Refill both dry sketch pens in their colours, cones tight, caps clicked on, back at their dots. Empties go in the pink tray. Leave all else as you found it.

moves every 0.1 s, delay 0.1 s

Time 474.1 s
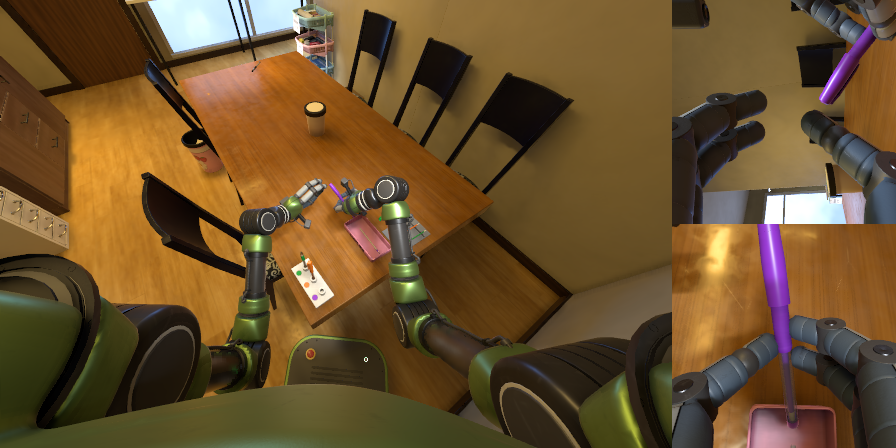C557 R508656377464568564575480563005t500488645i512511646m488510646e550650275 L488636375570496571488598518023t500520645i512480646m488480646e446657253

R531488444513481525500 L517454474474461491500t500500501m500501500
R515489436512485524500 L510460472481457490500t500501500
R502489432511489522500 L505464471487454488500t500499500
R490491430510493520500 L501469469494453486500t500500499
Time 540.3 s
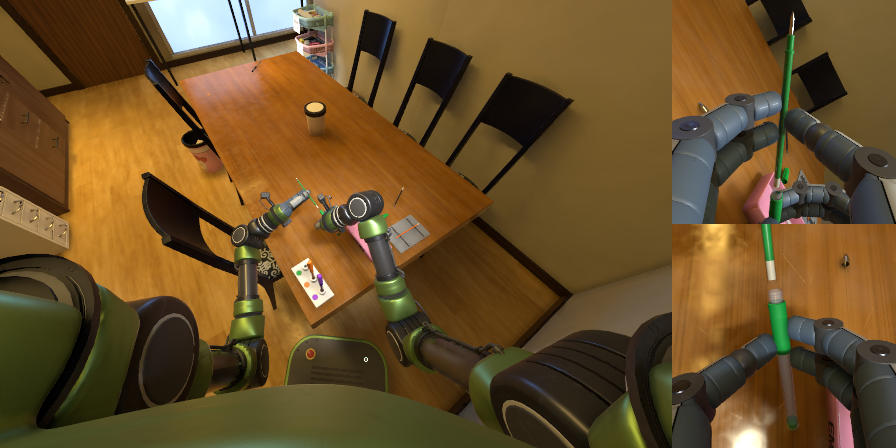C557 R491661362475576560578479559005t500487645i512509646m488509646e546653268 L474646376562509578552420469001t500509646i512490647m488490646e446657253

hold
L501499499
hold
Rt500514494i500487494
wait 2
L501500498i500506497m500505498
L502501497
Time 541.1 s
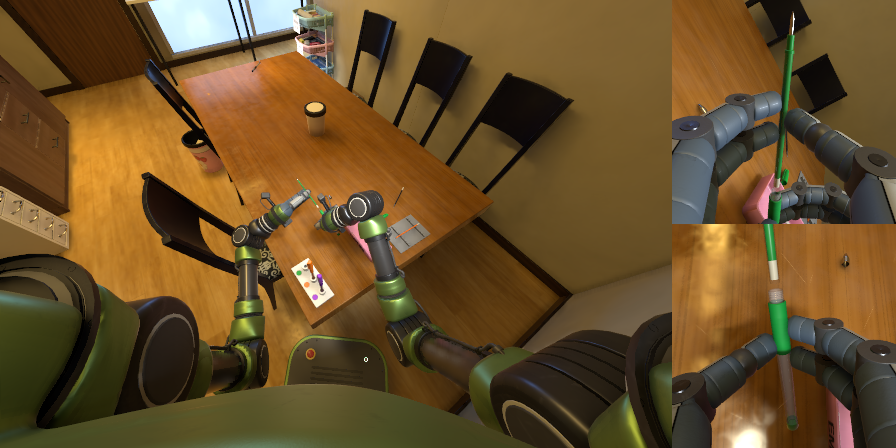C557 R491661362475576560578479559005t500487645i512510646m488509646e546653268 L474646376561509579552420469001t500509646i512490647m488490646e446657253

L503502495500499499500
L505504494
L507506492
L510509490
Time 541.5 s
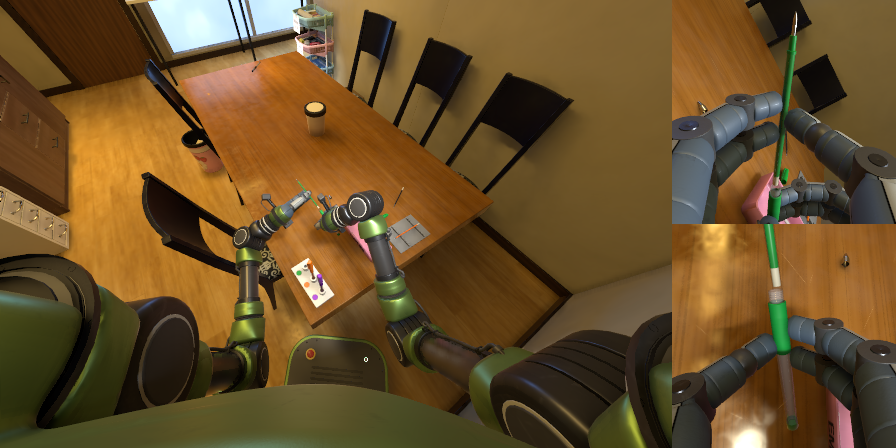C557 R491661362475577559578479559005t500487645i512510646m488509646e546653267 L474647375561508579551420469001t500509646i512491647m488490646e446657251

L513512487
L513512488
L510509490t500497499i500502500m500501500
L506505494
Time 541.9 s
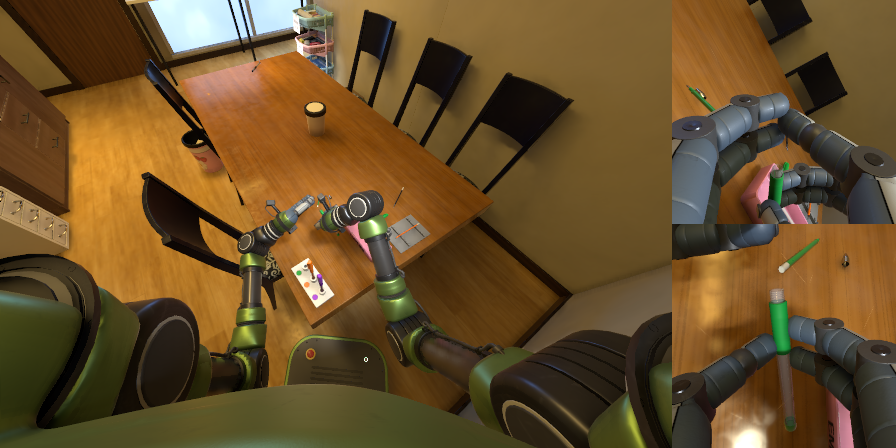C557 R491661362475576560578479559005t500487645i512510646m488509646e546653268 L478650372561508579551420469000t500505644i512494645m488494645e447657248

L503502496
hold
Lm500502499
Lt500499500i500501500m500500501
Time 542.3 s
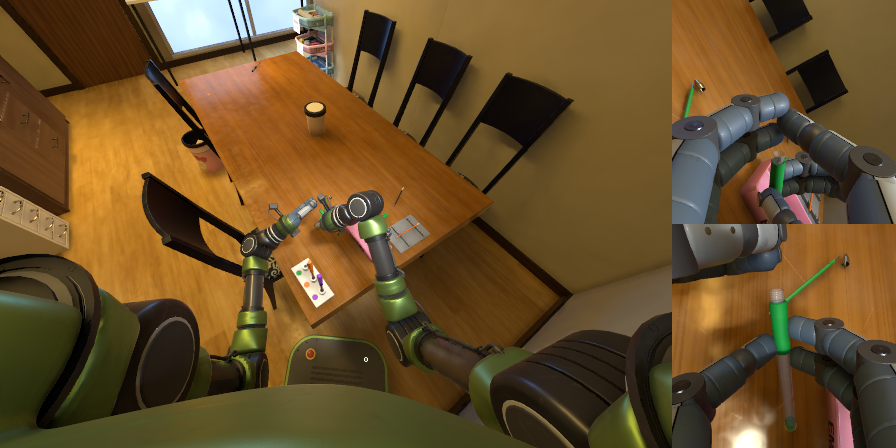C557 R491661362475576560578479559005t500487645i512510646m488509646e546653268 L479652371561508579551420469000t500504644i512494646m488493646e447657246

Lm500500501
Lm500500501
L499498499m500501500
L495496499t500496498i500503499m500503498
L491493499499500501500t500497499m500503499
L486491499498501503500t500498500i500501500m500501500
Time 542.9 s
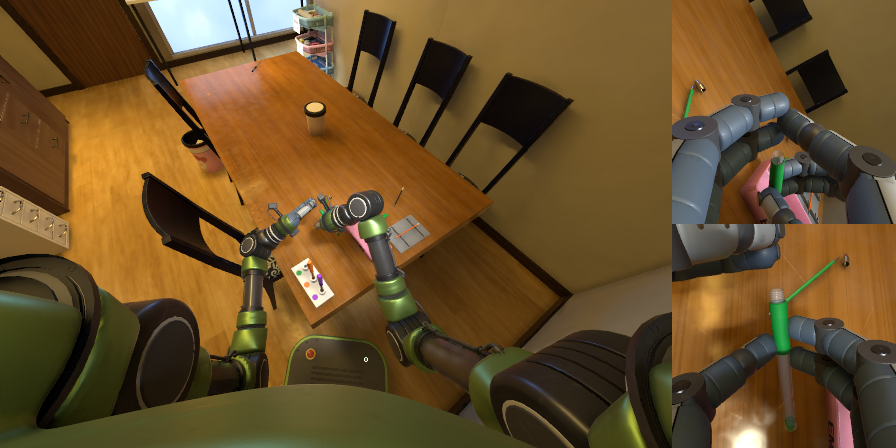C557 R491661362475576560578479559005t500487645i512510646m488509646e546653268 L479651371561508579551420469000t500504644i512495646m488494646e447657246

L487492501495503507500t500499500
L492496505491505513500t500503500i500498500m500498500
L499502510486507519500t500509500i500494500m500494500
L505507513482508524500t500510500i500493500m500493500
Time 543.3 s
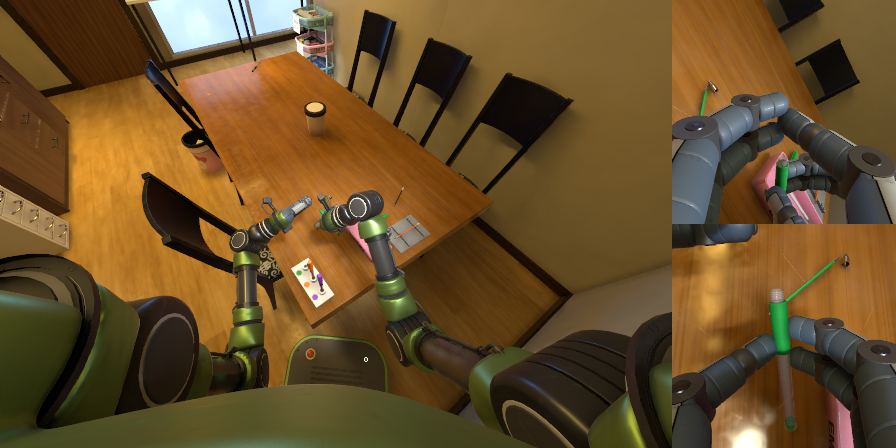C557 R491661362475576560578479559005t500487645i512510646m488509646e546653268 L475649372562519576558423472000t500505645i512494646m488493646e447657248

L509511515479509527500t500509501i500493501
L511513516478509528500t500507500i500493500m500494500
L512513516478509529500t500507500i500493500m500493500
L512513516478510529500t500505500
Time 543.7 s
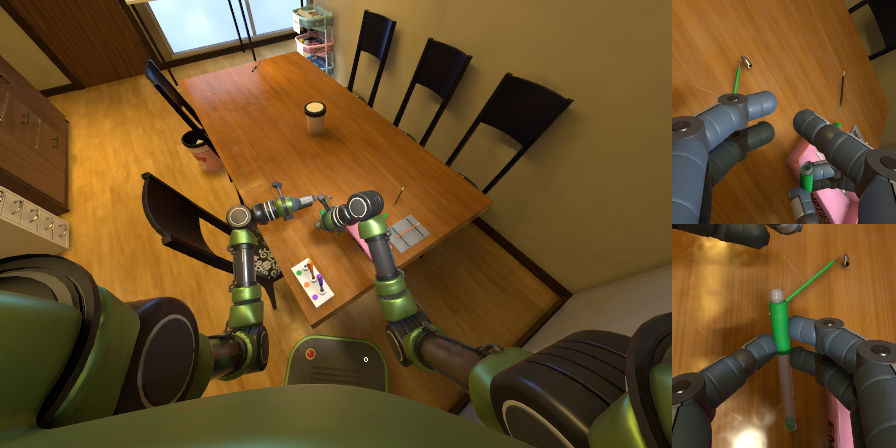C557 R491661362475576560578479559005t500487645i512510646m488509646e546653268 L478654376558554561576438482013t500516645i512486646m488486646e445656261

L513514516478510530500t500506500i500494500m500493500
L513514517478510530500
L514514517478510530500t500506500i500494500m500494500
L514514517478510529500
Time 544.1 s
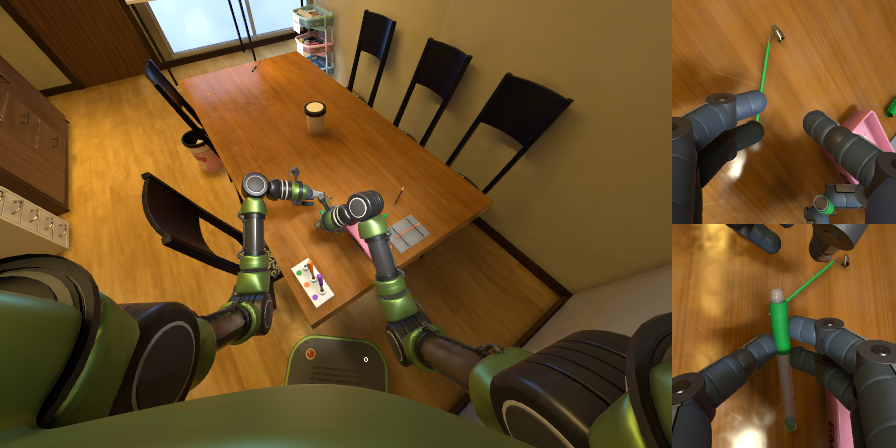C557 R491661362475577560578479559005t500487645i512510646m488509646e546653267 L481660381543581540590459485025t500522645i512480646m488479646e445652280

L514514516478510528500t500505500i500494500m500495500
L514514515479509527500
L512511513482508524500t500503500i500496500m500497500
L509508509487506518500m500498500
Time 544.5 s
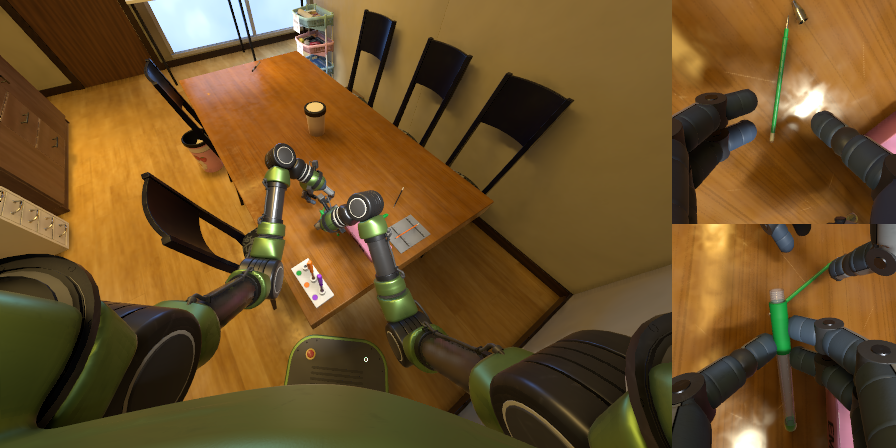C557 R491661362475577560578479559005t500487645i512510646m488509646e546653267 L485666387513599510597489480037t500527645i512474646m488474646e451642301

L506504505492504512500
hold
L501500500
hold
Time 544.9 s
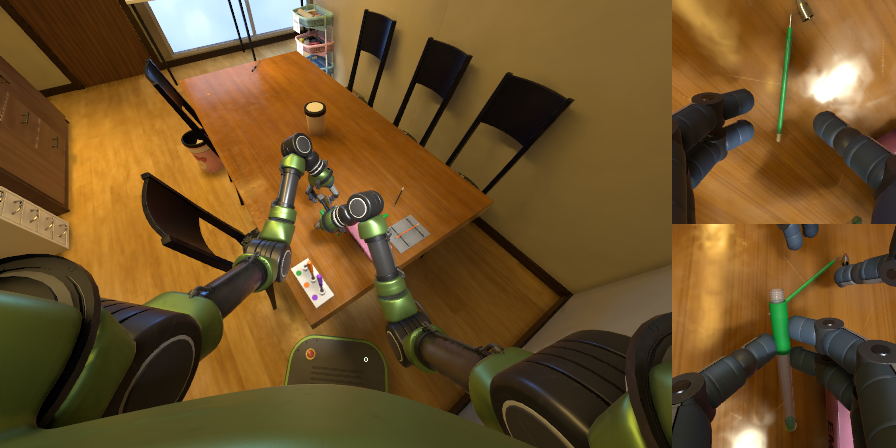C557 R492661366476576560578479559005t500487645i512510646m488509646e547653270 L488668392500600500597500475040t500529645i512472646m488472646e457635314

hold
Lt500501500m500499500
Lt500507502i500493502m500493502
Lt500522504i500479504m500478504
Lt500535503i500468503m500468503
Lt500535499i500462498m500462498
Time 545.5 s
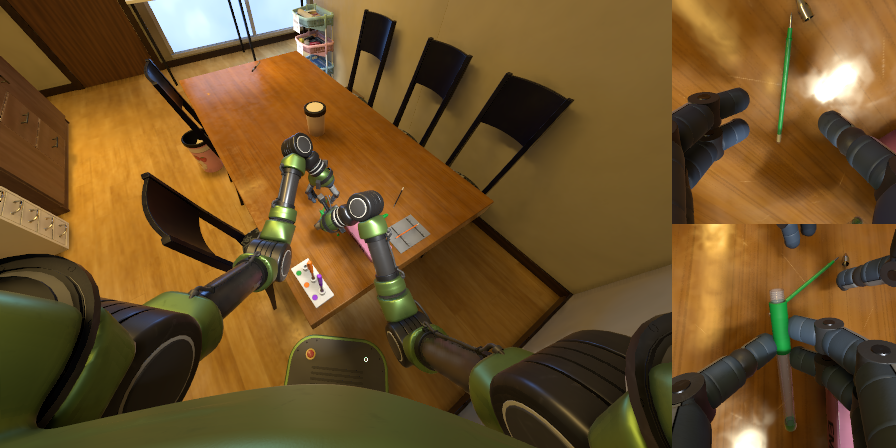C557 R491661362475576560578479559005t500487645i512510646m488509646e546653267 L487668388500600500597500476054t500536647i512465649m488465649e456635310

Lt500527496i500472496m500472496
Lt500515496
hold
hold
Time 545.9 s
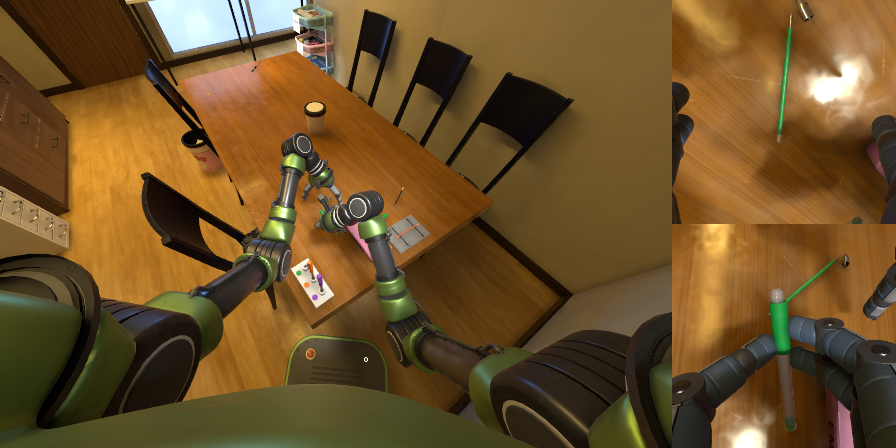C557 R491661362475576560578479559005t500487645i512510646m488509646e546653267 L487668388500600500597500476126t500572646i512428647m488428647e456635310

Lt500499500i500501500m500501500
Lt500495502i500503501m500503501
L500500499t500497500i500503500m500503500
Lt500498501i500502501m500501501
L500501499t500497501i500503501m500502501
L500502499t500497499i500504499m500503499
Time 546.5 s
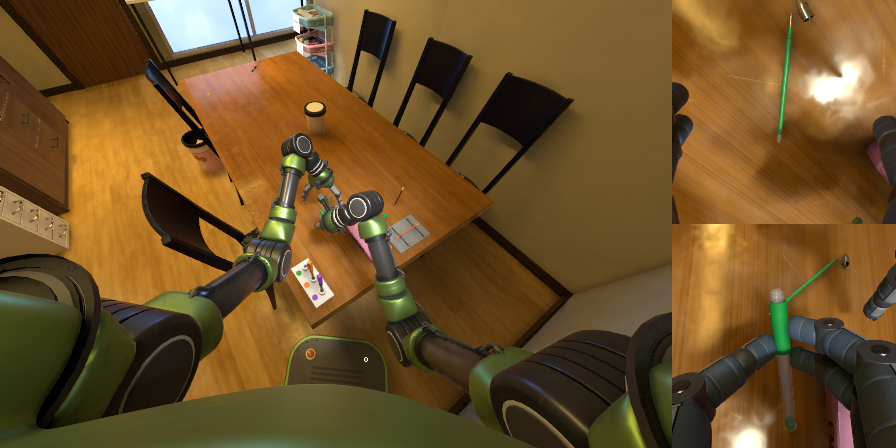C557 R491661362475576560578479559005t500487645i512510646m488509646e546653267 L487668388500600500597500476125t500571646i512430647m488429647e456635310

Li500503499m500503499
L501502499i500502499m500502499
L501502499t500497499i500504499m500503499
L500502499t500495500m500504500
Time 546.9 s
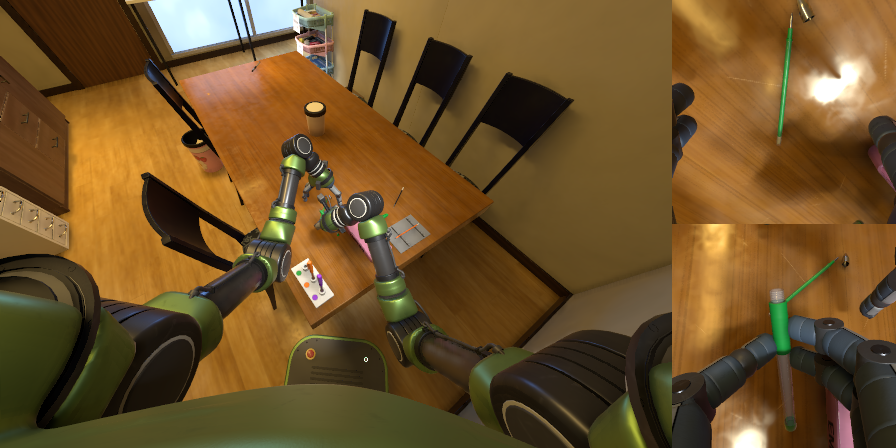C557 R491661362475576560578479559005t500487645i512510646m488509646e546653267 L487669388500600500597500476118t500568645i512434647m488433647e456635310

L500502499t500495500i500505500m500504500
L500502499t500495500i500505500m500505500
L500502499t500495500i500506500m500505500
L500502499t500495500i500505500m500505500
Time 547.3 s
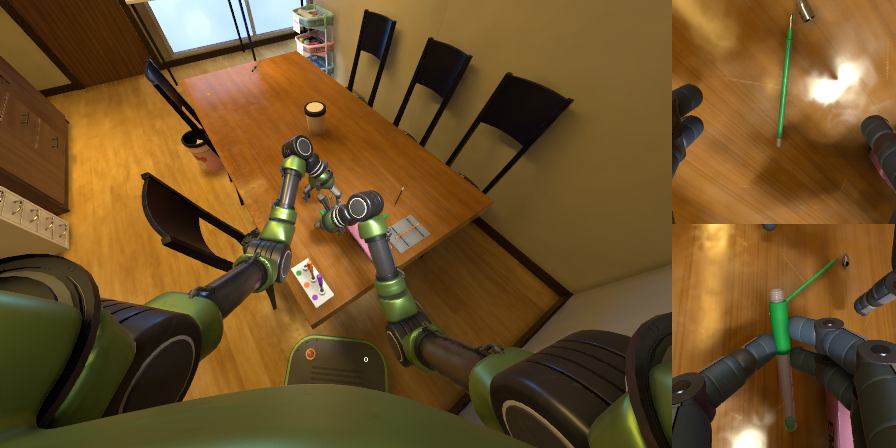C557 R491661362475576560578479559005t500487645i512510646m488509646e546653267 L487670388500600500597500476106t500562645i512440646m488438647e456635310

Lt500495500i500506500m500505500
L500502499t500495500i500505500m500505500
Lt500495500i500506500m500505500
L500502499t500495500i500505500m500505500
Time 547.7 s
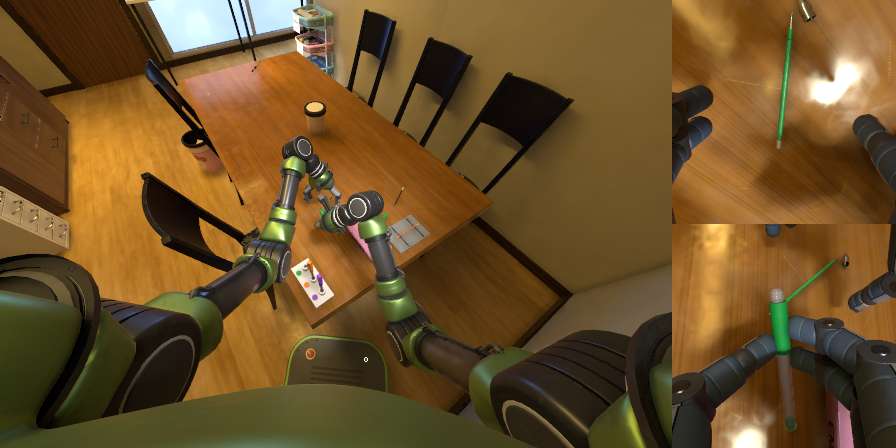C557 R491661362475576560578479559005t500487645i512510646m488509646e546653267 L487671388500600500597500476094t500556645i512446646m488444647e456635309

L501502499t500495500i500506500m500505500
L501502499t500495500i500505500m500505500
L500502499t500495500i500506500m500505500
L500501499t500495500i500505499m500505500
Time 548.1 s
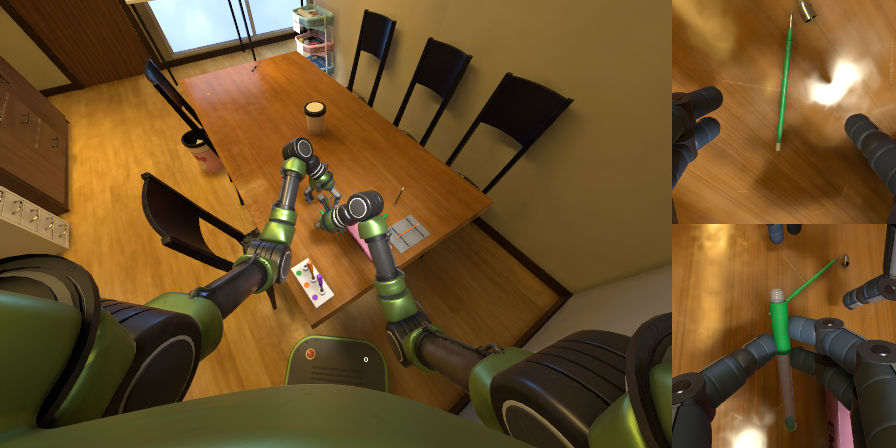C557 R491661362475576560578479559005t500487645i512510646m488509646e546653267 L487672388500600500597500476082t500550645i512453646m488449647e456636309

L500502499t500495499i500506497m500505500
Lt500495496i500505495m500505499
L500502499t500495494i500505493m500505497
L500502499t500495493i500504494m500505495
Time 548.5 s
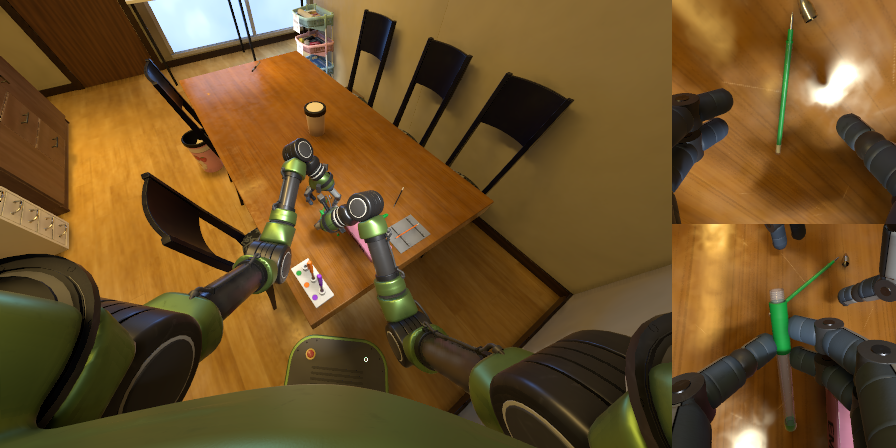C557 R491661362475576560578479559005t500487645i512510646m488509646e546653267 L487673388500600500597500476069t500544643i512460643m488455646e456636309

L500502499t500495493i500504493m500505493
L500502499t500495493i500503494m500505493
L500502499t500495493i500504493m500505493
L500502499t500495493i500504495m500505493
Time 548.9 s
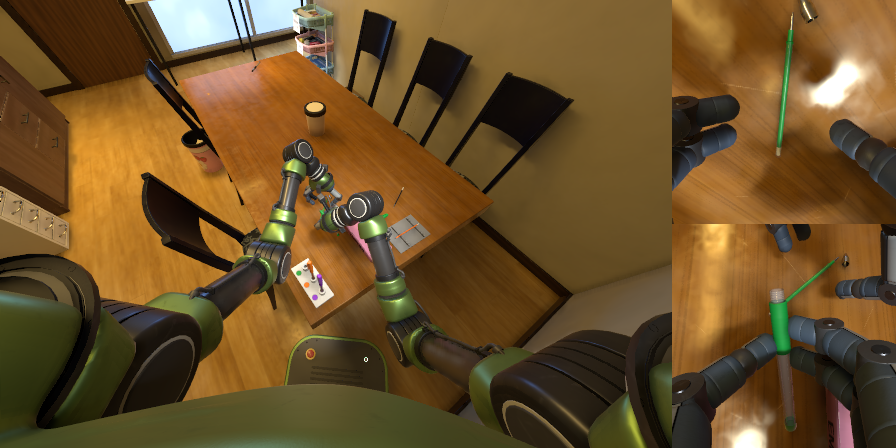C557 R491661362475576560578479559005t500487645i512510646m488509646e546653267 L487674388500600500597500476056t500537635i512465634m488463638e456636309

L500503499t500495496i500505497m500505493
L500504499t500495498i500504499m500504495
L501504499t500495500i500505500m500504498
L501504499t500495500i500505500m500504499
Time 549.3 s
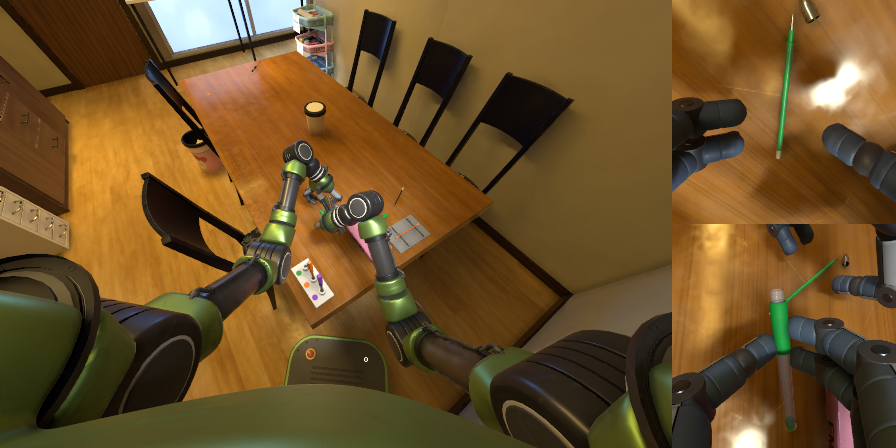C557 R491661362475576560578479559005t500487645i512510646m488509646e546653267 L487675388500600500597500476045t500531630i512470631m488469631e456636309

L501504499t500495500i500505500m500505500
L500505499t500495500i500505500m500505500
L500505499t500495500i500505500m500505500
L500505499t500495500i500505500m500505500
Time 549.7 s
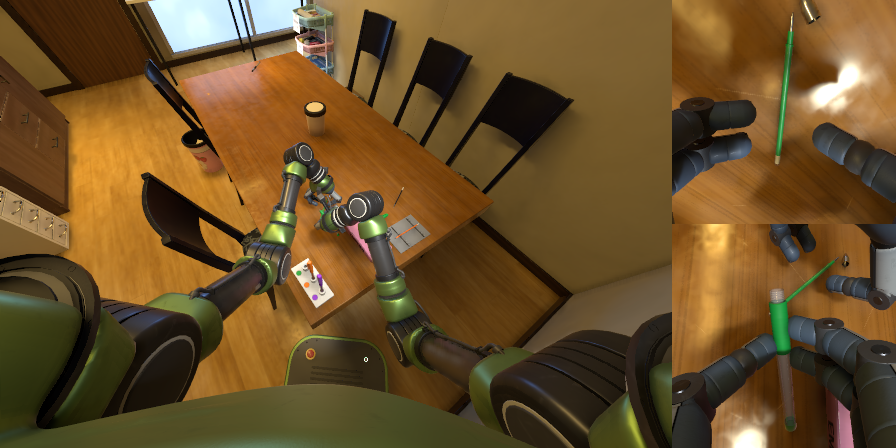C557 R491661362475576560578479559005t500487645i512510646m488509646e546653267 L487677388500600500597500476033t500525630i512476631m488474631e456636308

L500504499t500495500i500505500m500505500
L500504499t500495500i500505500m500505500
L500504499t500495500i500504500m500505500
L500503499t500497500i500503500m500505500
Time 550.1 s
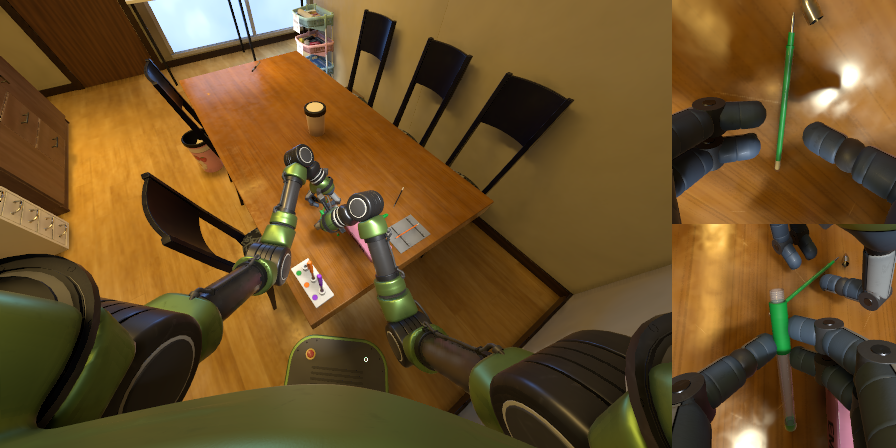C557 R491661362475576560578479559005t500487645i512510646m488509646e546653267 L487678388500600500597500476022t500519630i512482631m488479631e456636308

L500502499t500498499m500501499
Lt500496498i500503499m500502499
Lt500499500i500501500m500502500
Lt500501501
Lt500502501i500499500
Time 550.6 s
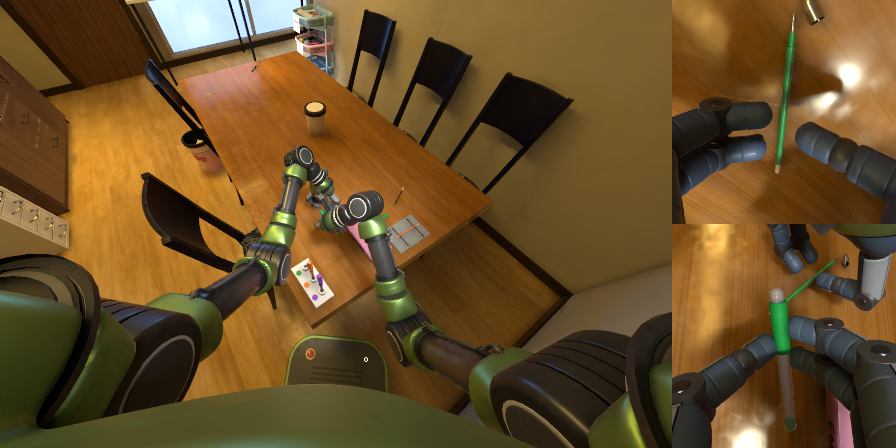C557 R491661362475576560578479559005t500487645i512510646m488509646e546653267 L487679388500600500597500476014t500515629i512485630m488483630e456637308

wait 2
L500502499
L500505499
L500509499
L500512498
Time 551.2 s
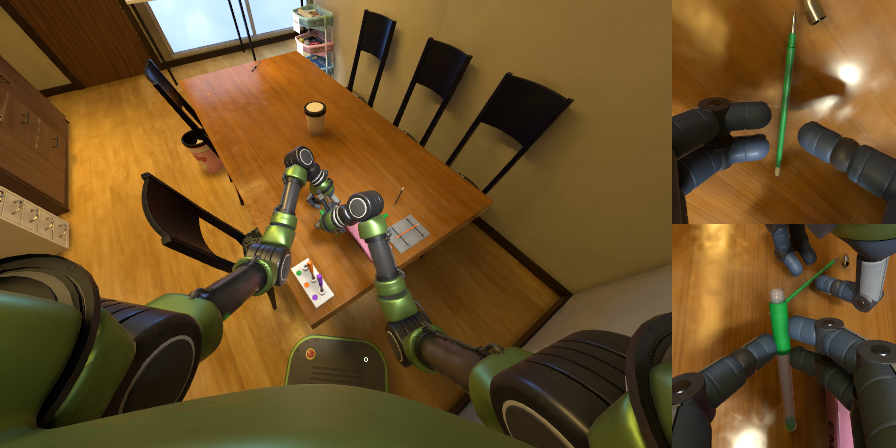C557 R491661362475576560578479559005t500487645i512510646m488509646e546653267 L487680388500600500597500476016t500517629i512484630m488484630e456637308

L500513498
L500512499
L500509499500500500500
L500505499
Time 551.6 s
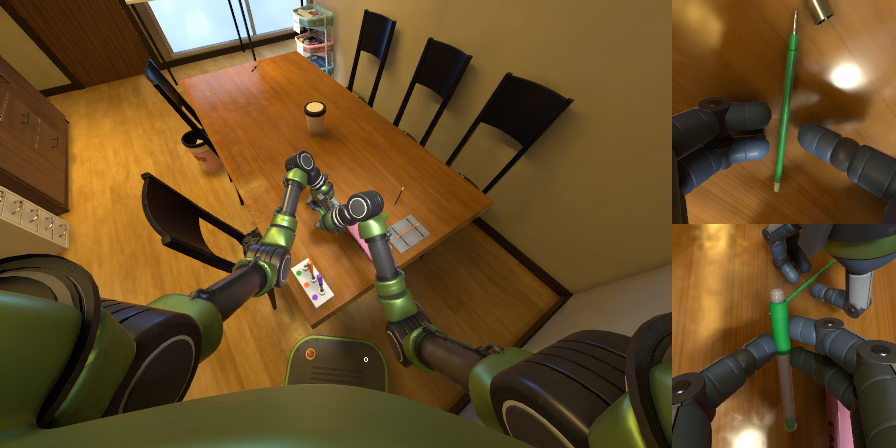C557 R491661362475576560578479559005t500487645i512510646m488509646e546653267 L487685388500600500597500476016t500517629i512484630m488484630e456637307

L500502499
hold
Lt500496500i500505500m500505500
hold
Lm500505500
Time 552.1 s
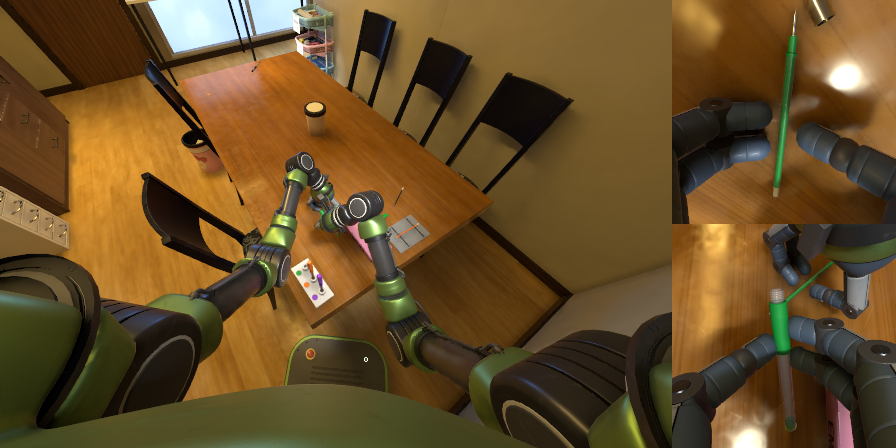C557 R491661362475576560578479559005t500487645i512510646m488509646e546653267 L487685388500600500597500476012t500515629i512486630m488486630e456637307

Lt500496501i500505500m500505500
Lt500496501i500505500m500505500
Lt500496501m500505500
Lt500496501i500505500m500505500
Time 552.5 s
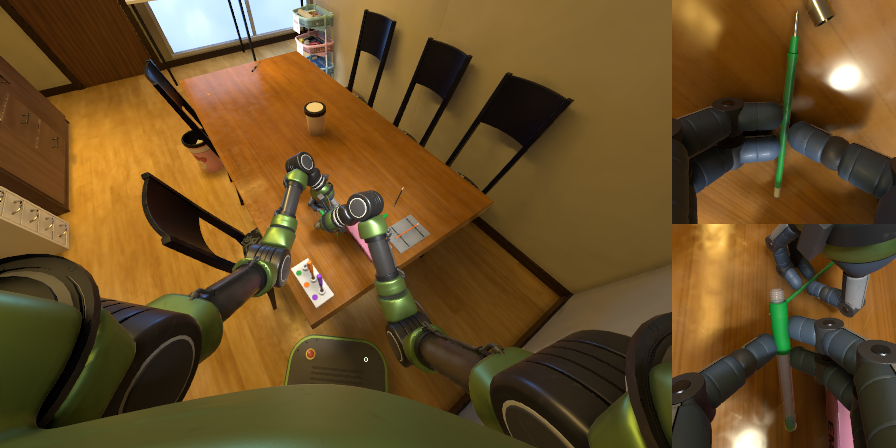C557 R491661362475576560578479559005t500487645i512510646m488509646e546653267 L487685388500600500597500476002t500510629i512491630m488492631e456637307

Lt500496501
Lt500499499i500501499m500501499
Rt500515494m500489495 Lt500498498i500501498m500502498
hold
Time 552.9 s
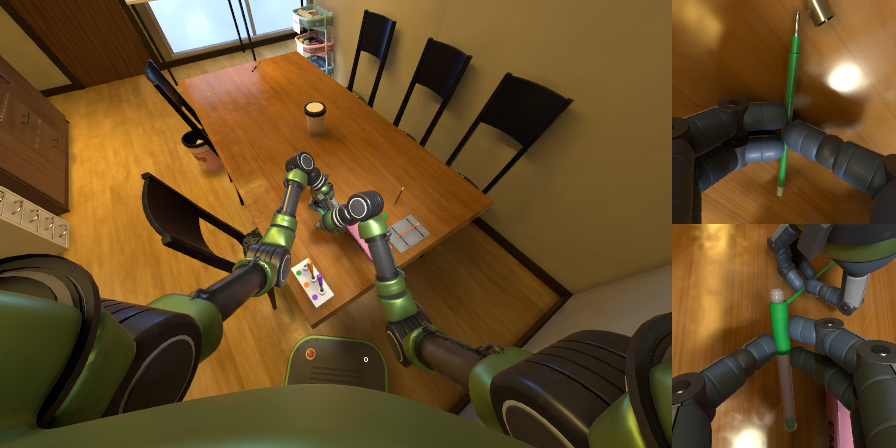C557 R491661362475576560578479559005t500487645i512510646m488509646e546653267 L487685389500600500597500476000t500508629i512493631m488494631e456637308

Lt500497499i500503499m500503499
Lt500497499
hold
hold
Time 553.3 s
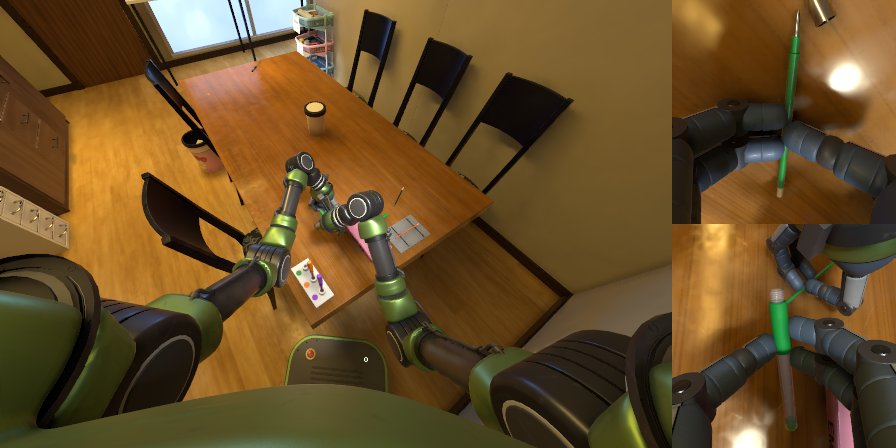C557 R491660362475576560578479559005t500488645i512510646m488509646e546653267 L487685388500600500597500476000t500508629i512493631m488494631e456637307

L500500499
L500498499
L500496499
L500493499
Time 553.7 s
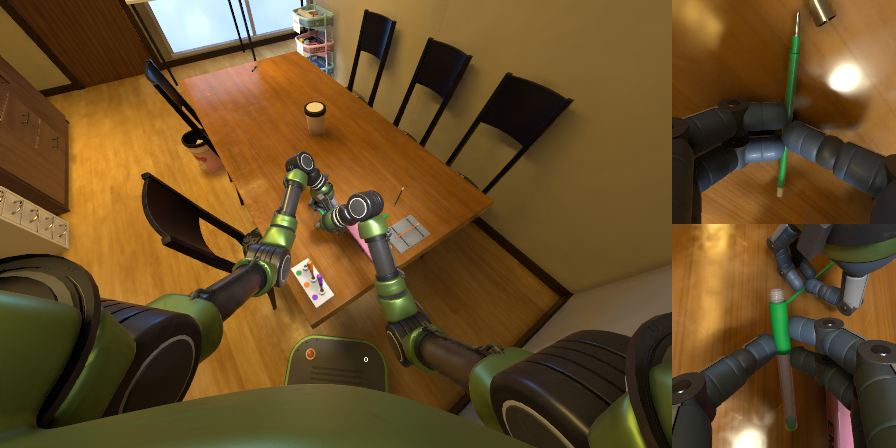C557 R491661362475576560578479559005t500488645i512510646m488509646e546653267 L487685388500600500597500476000t500508628i512494631m488494631e456637307

L500490499
L500486499
L500483499
L500481499
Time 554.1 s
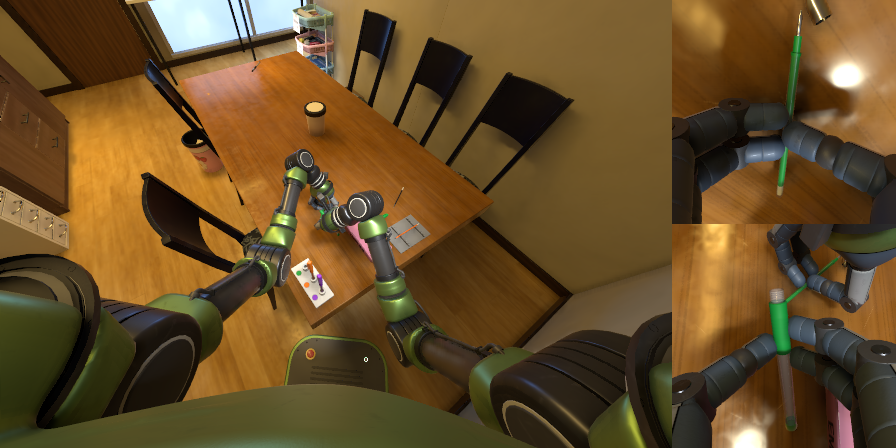C557 R491660362475576560578479559005t500488645i512510646m488509646e546653267 L487682388500600500597500476000t500508629i512494631m488494631e456637307

L500480499
L500480499
L500483499
L500487499
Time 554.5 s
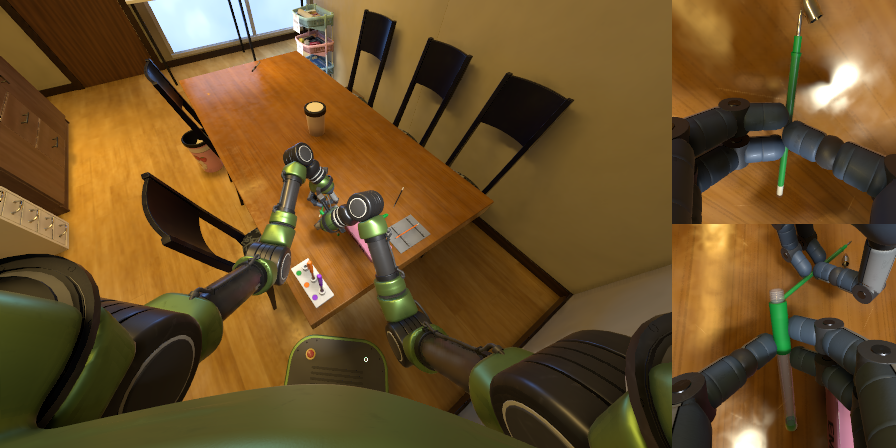C557 R491661362475576560578479559005t500488645i512510646m488509646e546653267 L487676388500600500597500476000t500508629i512494631m488494631e456636308

L500492499m500504498
hold
hold
hold
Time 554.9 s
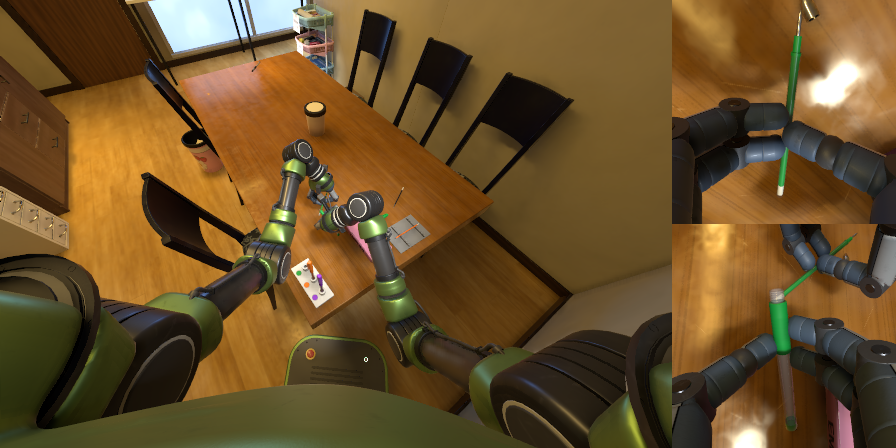C557 R491661362475576560578479559005t500488645i512510646m488509646e546653267 L487673388500600500597500476000t500508629i512494631m488494631e456636309

L499497499502499497500
L497493497505498494500
L494488495509496488500
L491484493513495483500
L489480492516493478500
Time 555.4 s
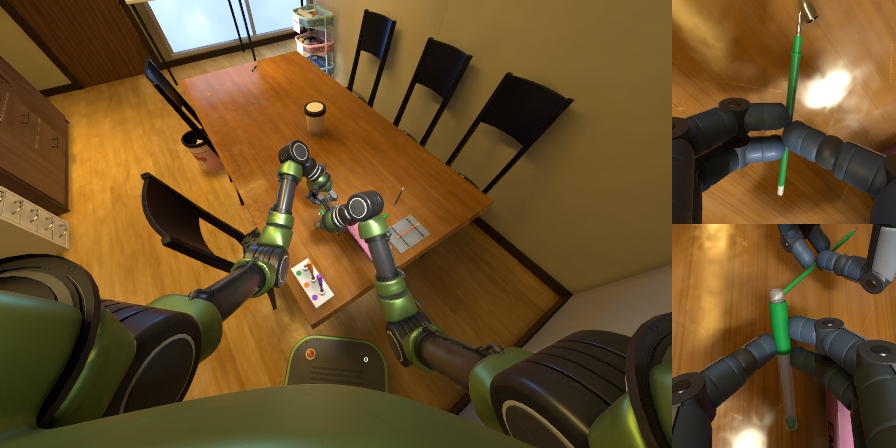C557 R492661366476576560578479559005t500488645i512510646m488509646e547653270 L487672391506600505597495477000t500508629i512494631m488494631e455639310

L488478491519492475500
L488477491520492474500
L488477491520492474500
L488477491520492474500
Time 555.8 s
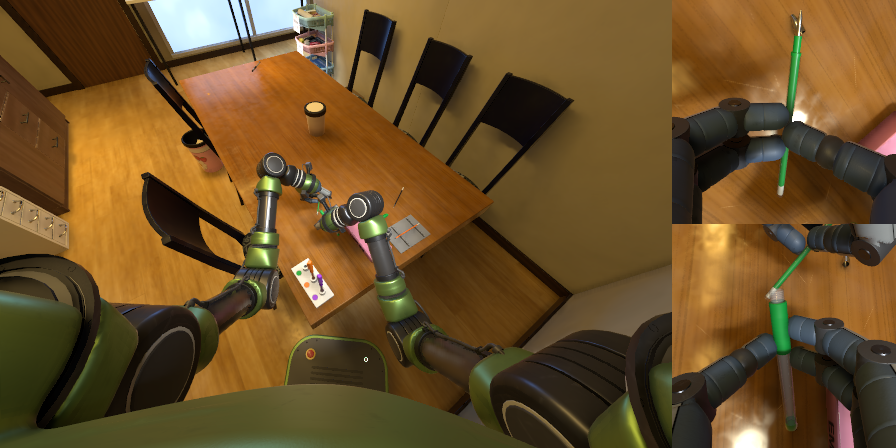C557 R491660362475576559578479559005t500488645i512510646m488509646e546653267 L483666386527594523596477482000t500508629i512494631m488494631e447647293

L488478491520492474500
L489478491520491474500
L489478492520491474500
L489478492520491474500
